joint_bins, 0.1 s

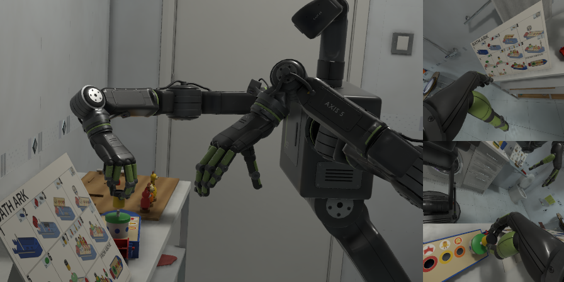R joints 88 -3 -81 38 119 -94 -90, 508 65 148, 1 1 -100, -70 72 0, 21, tips 15 29 125, 24 65 125, 6 65 125, -10 43 56, -22 42 50. L joints 101 104 -64 138 86 -95 52, 296 402 267, -1 0 -100, -94 -35 0, 96, tips 15 12 123, 21 -106 124, 4 -106 125, -13 -107 122, -28 -104 102. Torso joints 415. Base. Camera 456 1646 613, -10 -97 -21, -99 8 6

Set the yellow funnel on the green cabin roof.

128 129 128 129 128 128 128 16 128 128 128 128 128 128 128 128 128 128 128 128 128 128 128 128 128 128 128 128 128 128 255 128 128 128 128 128 128 128 128 128 128 128 128 128 128 128 128 128 128 128
